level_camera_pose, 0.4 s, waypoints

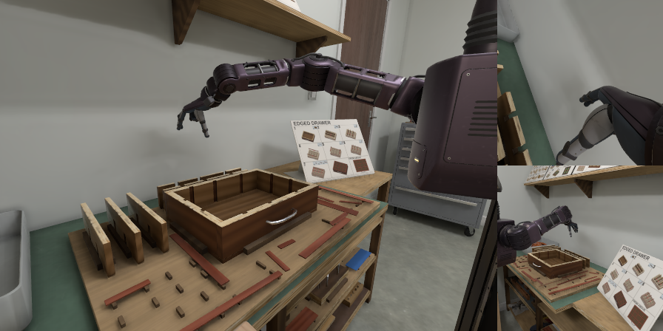R -178 71 732, -13 94 30, -92 -23 31, 81, tips 13 -11 103, 20 89 104, 5 90 105, -9 34 56, -18 33 50. Base. Camera 322, 0 25 97, 100 0 0
R456518433487594530408477531081t500500500i500500500m500500500r500500500l500500500 B500500500

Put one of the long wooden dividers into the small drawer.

R462533439500600500431500573081
